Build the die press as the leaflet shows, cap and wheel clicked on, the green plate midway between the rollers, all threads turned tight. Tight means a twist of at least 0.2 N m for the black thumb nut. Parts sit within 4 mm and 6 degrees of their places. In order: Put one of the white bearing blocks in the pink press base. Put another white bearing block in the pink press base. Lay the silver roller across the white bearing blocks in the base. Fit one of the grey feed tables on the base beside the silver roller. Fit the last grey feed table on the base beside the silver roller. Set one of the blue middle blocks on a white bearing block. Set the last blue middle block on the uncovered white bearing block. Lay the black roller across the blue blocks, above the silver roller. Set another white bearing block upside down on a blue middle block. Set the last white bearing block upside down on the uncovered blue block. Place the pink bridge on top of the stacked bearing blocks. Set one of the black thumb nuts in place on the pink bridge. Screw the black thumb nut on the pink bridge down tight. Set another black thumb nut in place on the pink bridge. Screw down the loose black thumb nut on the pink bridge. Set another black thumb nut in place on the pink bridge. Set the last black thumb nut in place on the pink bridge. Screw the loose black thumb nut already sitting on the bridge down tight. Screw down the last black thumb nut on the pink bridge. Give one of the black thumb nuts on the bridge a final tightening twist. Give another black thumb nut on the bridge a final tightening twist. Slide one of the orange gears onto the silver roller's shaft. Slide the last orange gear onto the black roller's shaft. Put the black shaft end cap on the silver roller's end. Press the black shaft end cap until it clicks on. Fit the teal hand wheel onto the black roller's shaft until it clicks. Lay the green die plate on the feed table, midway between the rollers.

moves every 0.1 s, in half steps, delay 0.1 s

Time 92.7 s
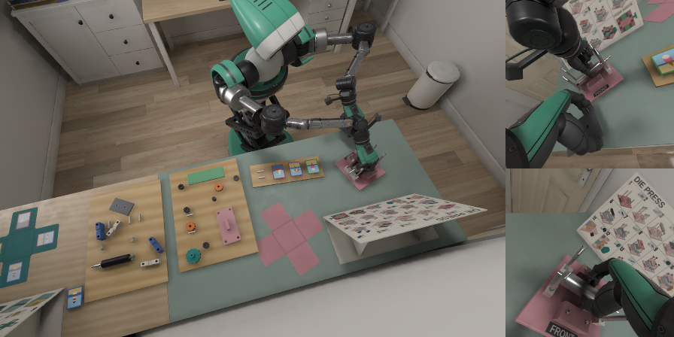C564 R616741367503600498554496416024t515527624i524566625m506566625r490543556l478542551e515691392 L601736410500600499446500584053t515489625i523421626m506421625r490457556l478458551e625690509

hold
hold
hold
hold
R498498501t501514496i499493498m500493497
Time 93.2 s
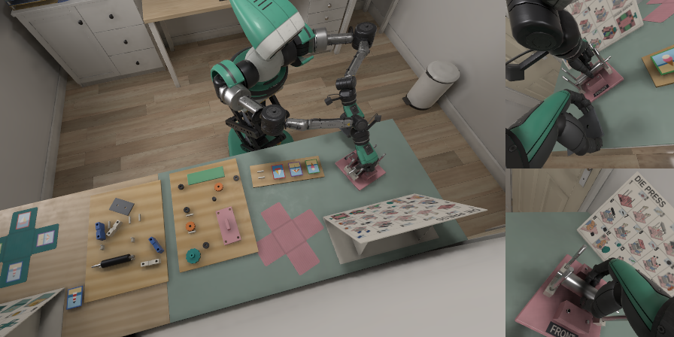C564 R616741367503600498554497416024t515527624i524566625m506566625r490543556l478542551e515692392 L601736410500600499446500584053t514489624i523421625m506421625r490457556l478458551e625690509

Rt501500500i500499500m500499500
Rt500499500i500501500m500501500
Rt500499500i500502500m500502500 Lt502484498
Rt500498500i500503500m500503500
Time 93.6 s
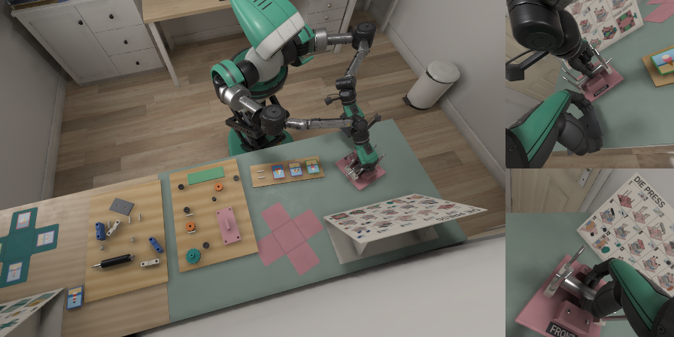C564 R616741367503600497554496416025t516526624i523566625m506566625r490543556l478542551e515692392 L601736411500600499446500584053t514489624i523421625m506421625r490457556l478458551e625690509

Rt500496500i500504500m500503500r500499502l500499501
Rt500498500i500502500r500498506l501498505
Rr500499504l500498504
Rm500502500
